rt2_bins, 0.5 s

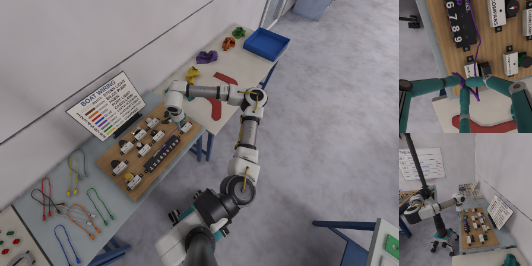R 524 -245 234, 17 -9 -98, 88 -44 19, 9, tips 0 -15 200, 7 3 199, -8 4 199. Base. Camera 33 -46 1101, 38 -27 -89, -59 -81 0

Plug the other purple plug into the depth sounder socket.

0 164 90 111 111 88 181 255 128 128 128 128 128 128 128 128 128 128 128 128
